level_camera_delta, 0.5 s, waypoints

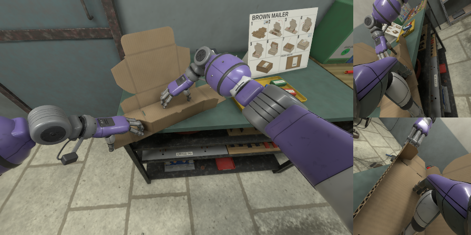R 0 446 451, -7 99 13, -94 -2 -35, 96, tips 15 -13 122, 21 107 124, 4 107 125, -13 107 122. L -177 432 248, 5 99 12, -84 10 -54, 96, tips 15 12 123, 21 -102 125, 4 -106 126, -12 -106 122. Base. Head -5 51. Camera 460, 0 78 63, 100 0 0

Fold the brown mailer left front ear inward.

R502515499499500499494t499507501i500499500m502489502r500500500 L544504574482506502500t500500500i500497499m500500500r499499500 B500500500
